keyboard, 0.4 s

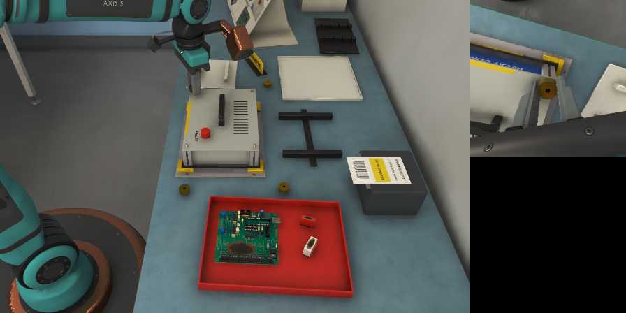R -106 599 857, 0 100 0, -46 -1 89, 23. Camera 671, 0 70 71, 100 0 0

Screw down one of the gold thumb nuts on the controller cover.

> e48 x23
